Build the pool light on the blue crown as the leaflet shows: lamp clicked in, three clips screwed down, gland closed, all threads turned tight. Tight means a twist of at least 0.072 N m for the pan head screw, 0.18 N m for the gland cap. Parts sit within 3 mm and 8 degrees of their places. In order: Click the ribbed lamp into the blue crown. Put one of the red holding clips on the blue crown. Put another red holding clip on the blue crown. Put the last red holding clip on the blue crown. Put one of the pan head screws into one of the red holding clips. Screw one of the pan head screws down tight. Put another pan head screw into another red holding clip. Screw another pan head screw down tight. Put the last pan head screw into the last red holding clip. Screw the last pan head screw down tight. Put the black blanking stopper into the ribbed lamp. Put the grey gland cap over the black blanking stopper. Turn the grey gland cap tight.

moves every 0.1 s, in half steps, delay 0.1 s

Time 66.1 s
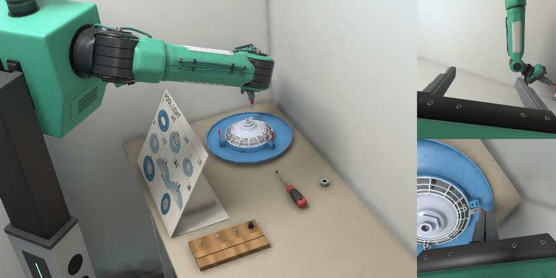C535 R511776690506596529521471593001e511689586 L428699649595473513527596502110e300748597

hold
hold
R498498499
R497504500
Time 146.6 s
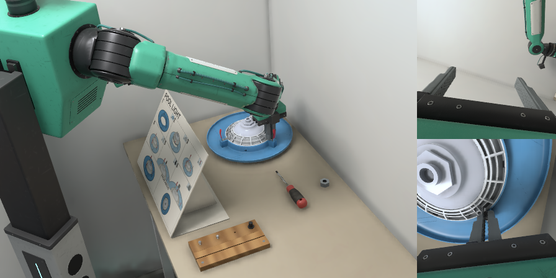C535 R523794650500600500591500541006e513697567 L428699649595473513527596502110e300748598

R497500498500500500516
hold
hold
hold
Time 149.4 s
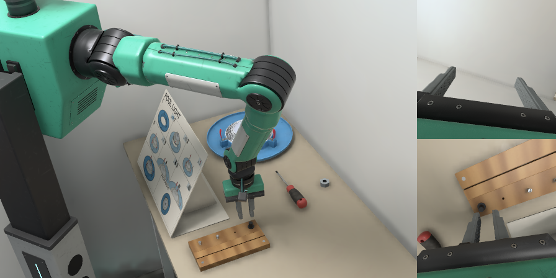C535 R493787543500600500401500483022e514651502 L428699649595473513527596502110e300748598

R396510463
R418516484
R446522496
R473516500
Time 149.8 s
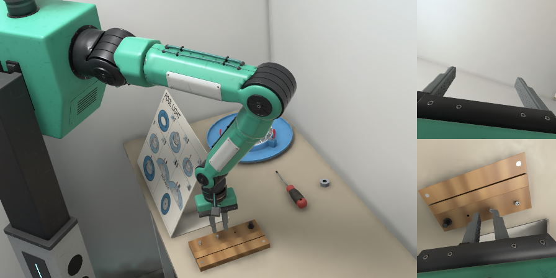C535 R475790536500600500402500480022e514656503 L428699649595473513527596502110e300748598

hold
hold
hold
R500508497501498498500
R503518495
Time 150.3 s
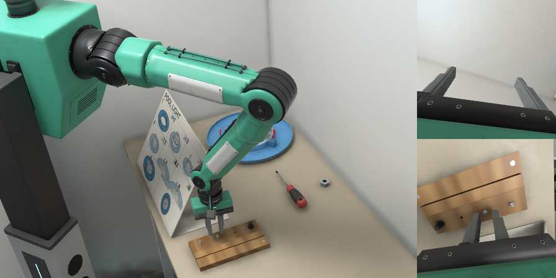C535 R473791536499600500402499480022e515659504 L428699649595473513527596502110e300748598

R503522495
R502518497
R498510499
hold
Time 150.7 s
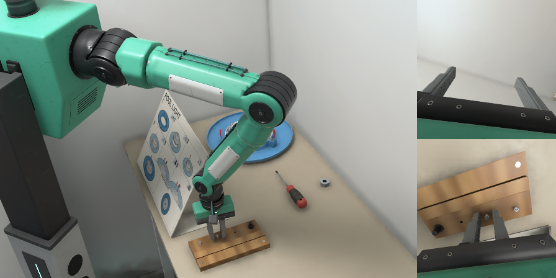C535 R474796535500600500402500479022e515662505 L428699649595473513527596502110e300748598

hold
hold
R498498499498500499478
hold
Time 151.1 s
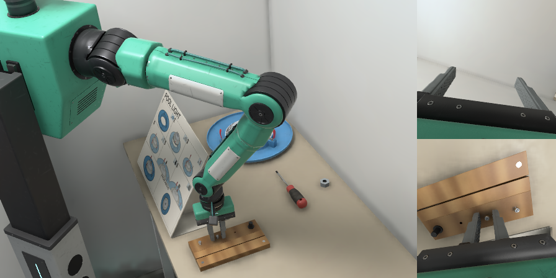C535 R474796535500600500402500479021e515663505 L428699649595473513527596502110e300748598

R497498500500500500500
hold
R498484499
R498458499
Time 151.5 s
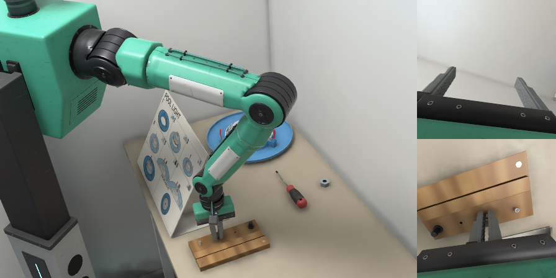C535 R474796535500600500402500479007e515663505 L428699649595473513527596502110e300748598

R520444502
R560450508
R592464526
R603476549
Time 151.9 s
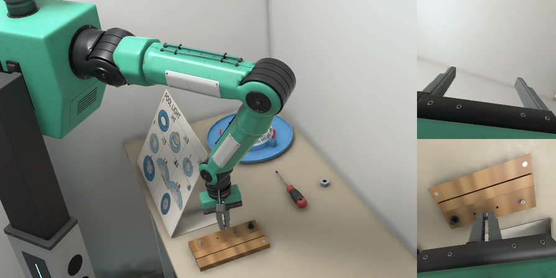C535 R482786536500600500402500479007e514653502 L428699649595473513527596502110e300748598

R592482575
R572486595500502500500
R550486609500506500500
R534486618500508500500
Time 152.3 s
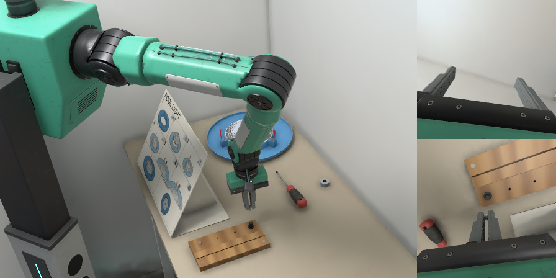C535 R501783553500600500402500480007e514650502 L428699649595473513527596502110e301748598

R525486623501508498500
R515486624501510498500e519556553
R510486625500510500500e519556563
R506484627500510500500e520552573
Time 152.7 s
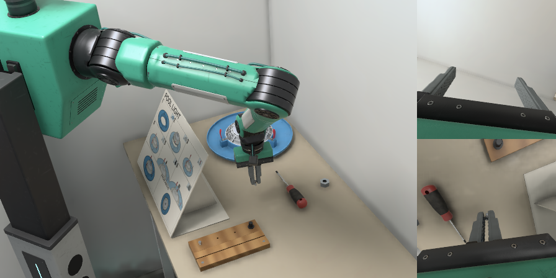C535 R506780579500600500401500487007e517661510 L428699649595473513527596502110e300748598

R501488623500510500500
R500486625501508498500
R498486624501508498500
R498484626501510498500
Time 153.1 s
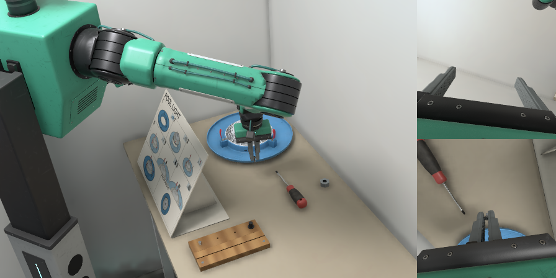C535 R507778606500600500400500493007e521672526 L428699649595473513527596502110e300748598

R500486625501510498500
R500486625500510500500
R500486625500510500500e492532607
R498486626501510498500
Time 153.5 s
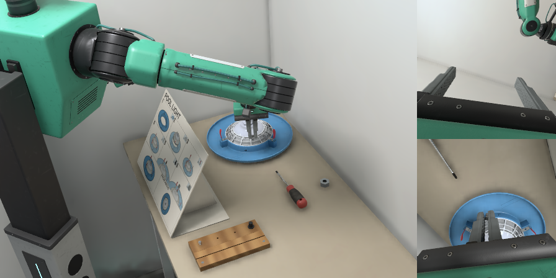C535 R507776633500600499400500500007e521682546 L428699649595473513527596502110e300748598

R498486626501510498500
R498490626500510500500
R500492625500510500500
R500496625501508498500
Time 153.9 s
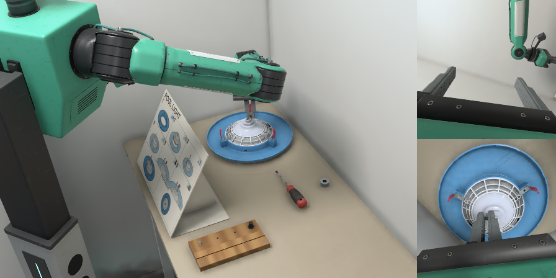C535 R508774660500600499400500508007e517688569 L428699649595473513527596502110e300748597

R500504618501508498500e451510615
R498514609501508498500
R500528579501506498500
R499544539
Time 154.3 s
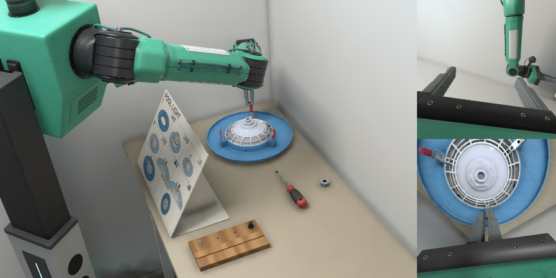C535 R508776684500600499401500514007e507691593 L428699649595473513527596502110e300748597

R500542507
hold
R501502496
hold
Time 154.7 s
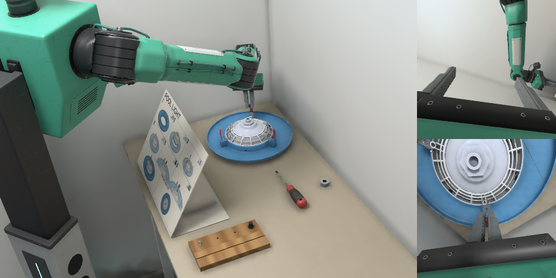C535 R508783687500600499401500514007e501694600 L428699648595473513527596502110e300748597

hold
hold
R499514502
R499528502
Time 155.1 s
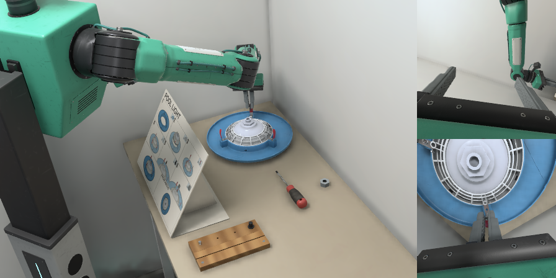C535 R508783687500600499401500514007e501694600 L428699649595473513527596502110e300748597

R497532500
R498524499
R498512499
hold
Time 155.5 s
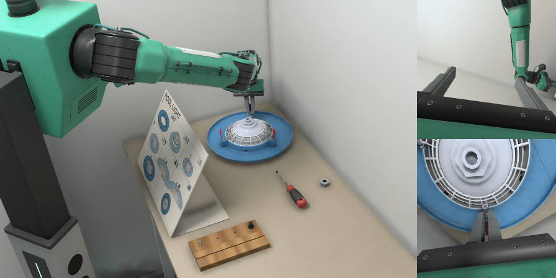C535 R508789687500600499401500514007e497697602 L428699649595473513527596502110e300748597

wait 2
R498500499
R498502499
R497506500
R499506502
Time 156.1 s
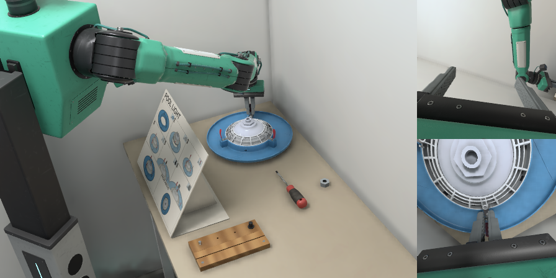C535 R508790687500600499401500514007e497698602 L428699649595473513527596502110e300748597

R497506500
hold
hold
hold
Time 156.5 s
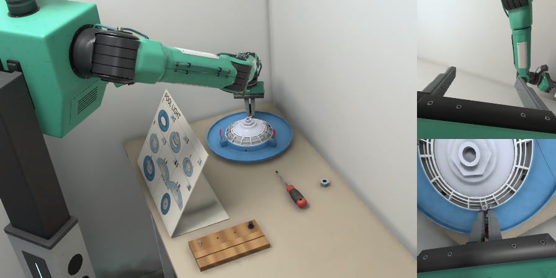C535 R508792688500600499401500514007e495698603 L428699649595473513527596502110e300748597

hold
R498500499500488500500
R500504497500474500500
R498504499500468500500
R498504499500468500500
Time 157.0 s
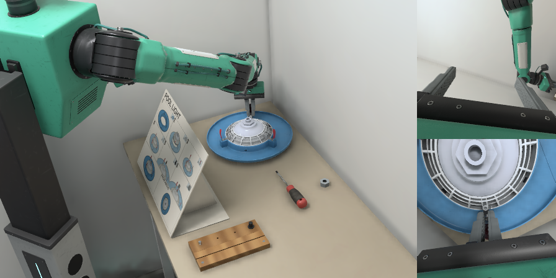C535 R509792688500600499400500505007e495699603 L428699649595473513527596502110e300748597

R498504499500468500500
R500504497500468500500
R500504497501468498500e497496508
R500502497500470500500
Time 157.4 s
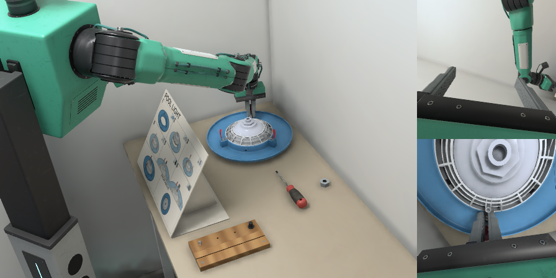C535 R509794688500600499402500482007e494699604 L428699649595473513527596502110e300748597

R500504497500480500500
R498504499500498500500
R497504498500534500500
R497504498500568500500
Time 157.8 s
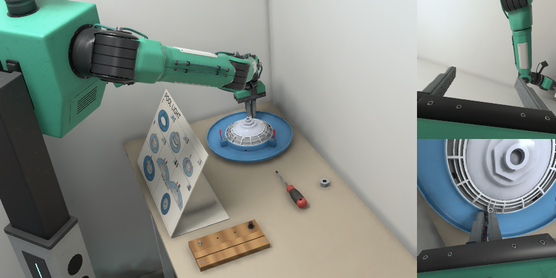C535 R509794688500600500405500469007e495698604 L428699648595473513527596502110e300748597

R497504498500584500500
R497504498501588498500
R496504499501588498500e495504504
R496504499500582500500
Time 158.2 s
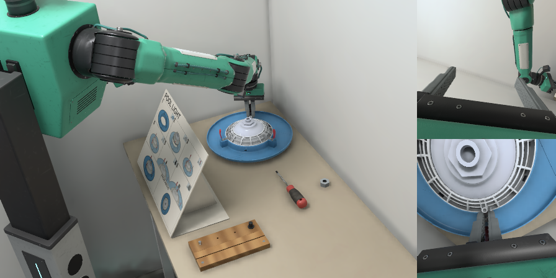C535 R508794688500600500402500522007e494700604 L428699649595473513527596502110e300748597

R497504498500554500500
R498504499500524500500
hold
hold
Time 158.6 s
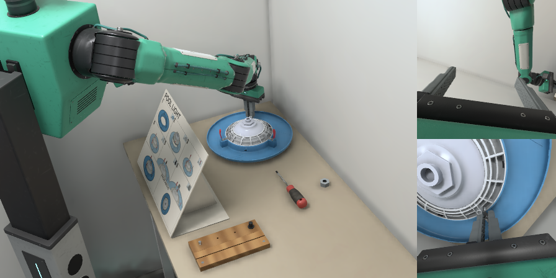C535 R508794688500600500418500557007e494700604 L428699649595473513527596502110e300748597

R500504497500490500510
R500504497500474500506
R501500498500438500500
R501494498502406501500
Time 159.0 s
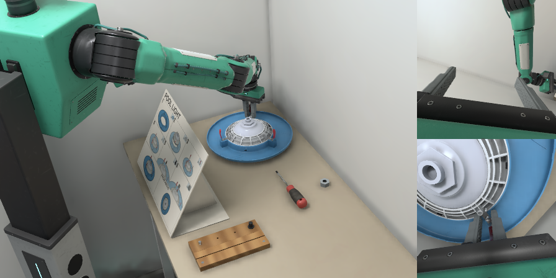C535 R508795688500600499413500550016e494700604 L428699649595473513527596502110e300748597

R501492498502388501500e504490505
R501494498500392500500e501488508
R500500500501430498500
R497508500
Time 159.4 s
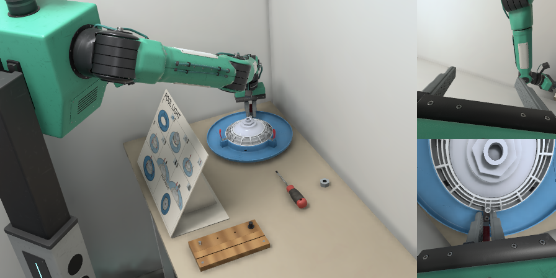C535 R509794688500600500402500480013e495698604 L428699649595473513527596502110e300748597

R497506500500496500500
hold
R498504499500500500500
hold
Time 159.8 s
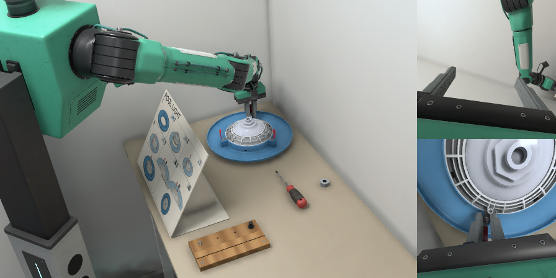C535 R509795688500600500405500468013e494699605 L428699648595473513527596502110e300748597

hold
R498496499
R498492499
R498490499
hold
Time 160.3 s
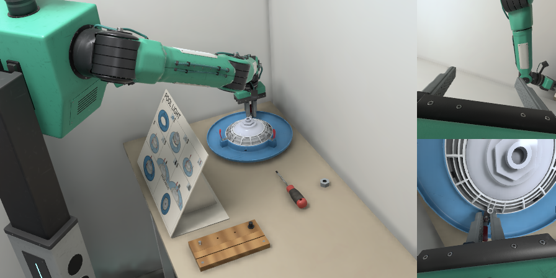C535 R509794688500600500405500467013e495699605 L428699649595473513527596502110e300748597

hold
hold
R498498499500514500494
R498498499500532500500
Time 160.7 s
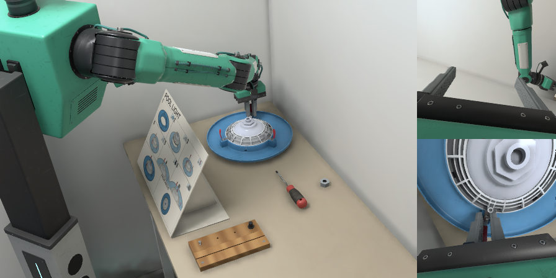C535 R509794688500600500405500468013e495698604 L428699649595473513527596502110e300748597

R496498499500564500500
R496498499500594500500
R494498498500610500500e493504503
R494498501501606498500
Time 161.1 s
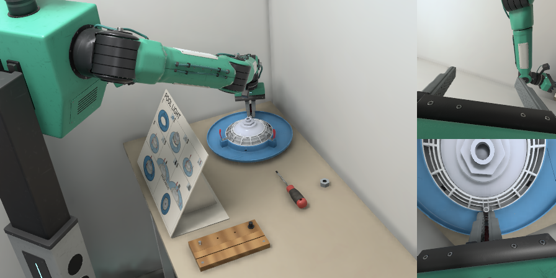C535 R509794688500600500401500511008e494699604 L428699649595473513527596502110e300748597

R496498499500568500500
hold
hold
hold
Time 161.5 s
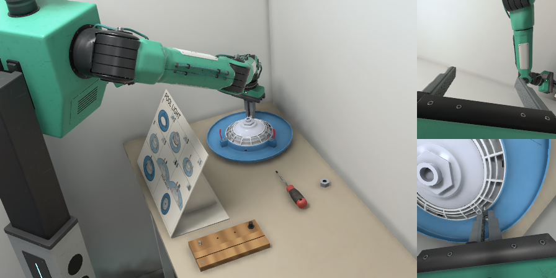C535 R508794688500600500418500558008e494700604 L428699649595473513527596502110e300748597

hold
hold
R497498498
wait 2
R497498498500490500505
R497498498500474500500
R500498497500438500500
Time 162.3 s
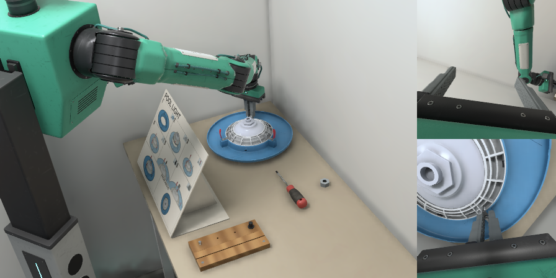C535 R508794688500600500417500555013e494700604 L428699649595473513527596502110e300748597

R501498498501404498500
R502498497501388498500e501490508
R501498498500394500500
R501496498500432500500
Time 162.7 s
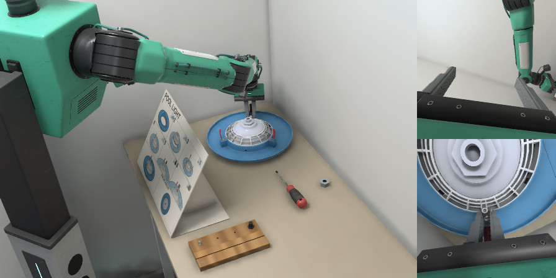C535 R509794688500600501400500499013e495699604 L428699649595473513527596502110e300748597

R498498499500474500500
hold
hold
hold
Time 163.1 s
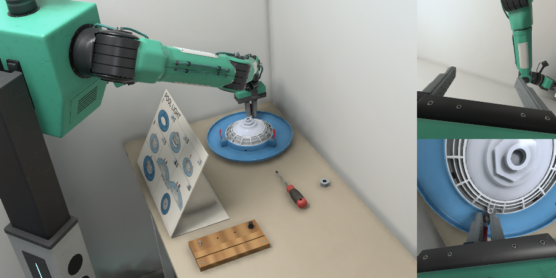C535 R509794688500600500405500468013e495698604 L428699649595473513527596502110e300748597

hold
R497496498500514500495
R496496499500532500500
R494498498500564500500
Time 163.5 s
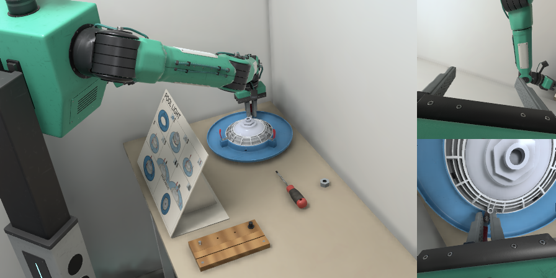C535 R509794688500600500404500472009e495698604 L428699649595473513527596502110e300748597

R494498498500594500500
R494498498500608500497e495504504
R496498499500604500500
R496498499500568500500
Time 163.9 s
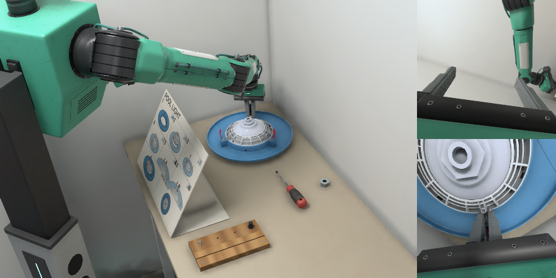C535 R509794688500600500405500531008e494699604 L428699649595473513527596502110e300748597

hold
hold
hold
R498498499500490500505
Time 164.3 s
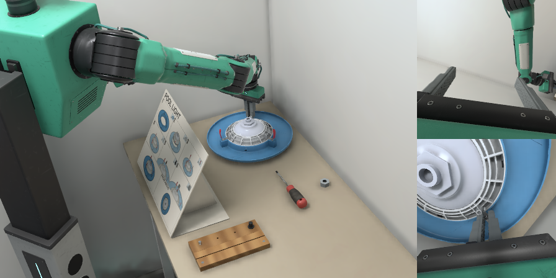C535 R508794688500600500419500558008e494700604 L428699649595473513527596502110e300748597

R498498499500474500500
R500496497500438500500
R500496497500404500500
R501496498500388500500e500490507
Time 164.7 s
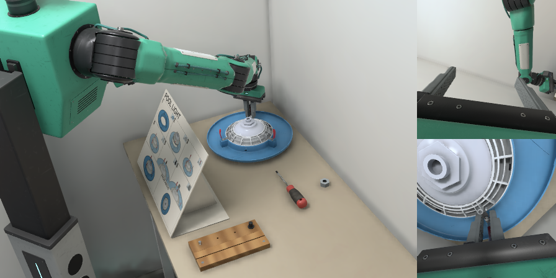C535 R508794688500600500408500538013e494700604 L428699649595473513527596502110e300748597

R501496498500390500500
R501496498501430498500
R498498499500474500500
hold
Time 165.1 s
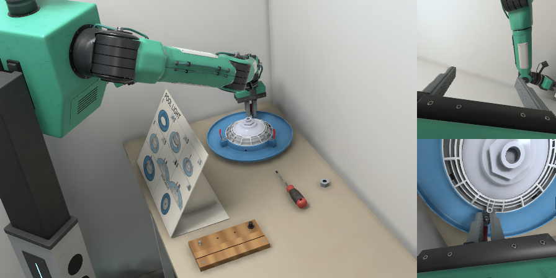C535 R509794688500600500404500470013e495698604 L428699649595473513527596502110e300748597

hold
R497496498500514500495
R497496498501532498500
R495498497501566498500
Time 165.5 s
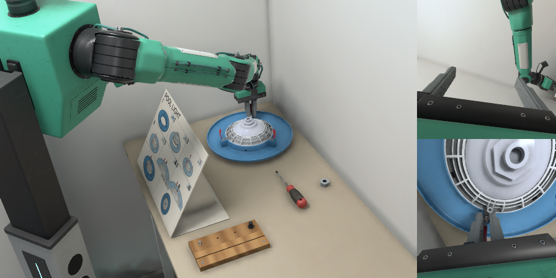C535 R509794688500600500404500471008e495699604 L428699649595473513527596502110e300748597

R495498497500594500500e495502504
R494498498499610502497
R494498498500606500500
R496498499500568500500
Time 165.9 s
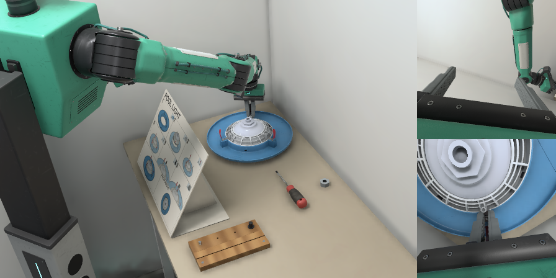C535 R508794688500600500405500531007e494699604 L428699649595473513527596502110e300748597

R497498498500526500500
hold
hold
R497498498500488500506
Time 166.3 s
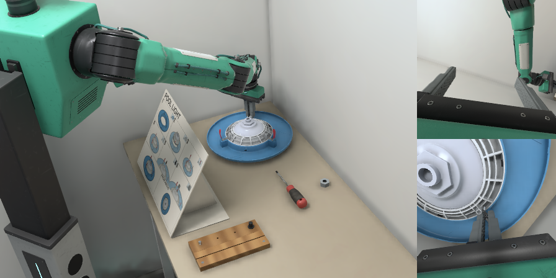C535 R508794688500600500419500558007e494700604 L428699649595473513527596502110e300748597

R498498496500472500500
R500498497500438500500
R501496498500404500500e500492507
R501496498500388500500
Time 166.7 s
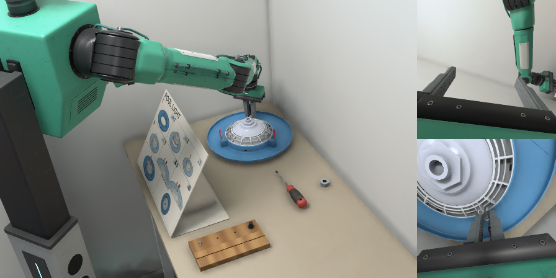C535 R508794688500600500408500538013e494700603 L428699649595473513527596502110e300748597

R501496498500392500500
R498498499500430500500
hold
R497498498500496500500
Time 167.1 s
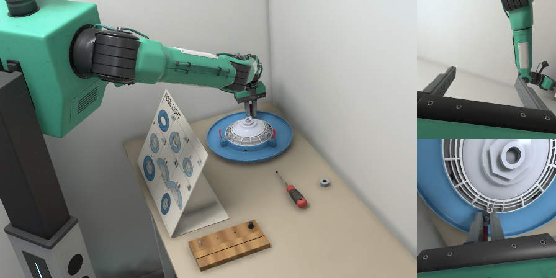C535 R509794688500600500405500470013e495699604 L428699649595473513527596502110e300748597

hold
R498496499500502500494
R498496499500514500500
R497496498500532500500
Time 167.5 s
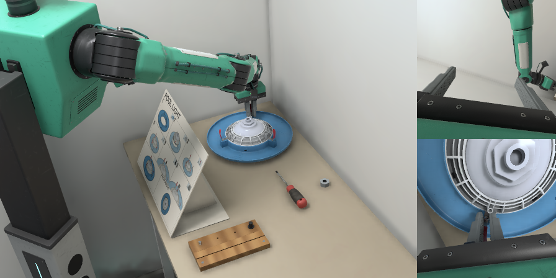C535 R509794688500600500405500469008e495699604 L428699649595473513527596502110e300748597

R496498499500564500500e497498505
R494498498500594500500
R496498499501610498500
R496498499500606500500
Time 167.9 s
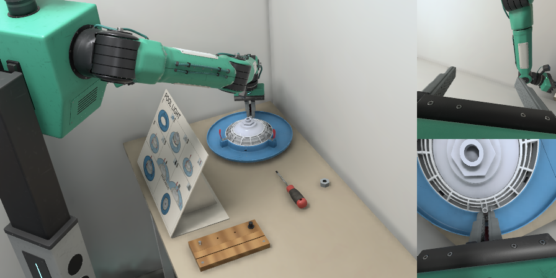C535 R508794688500600500402500521007e495699604 L428699649595473513527596502110e300748597

R496498499500568500500
R497498498500526500500
R498498499
hold
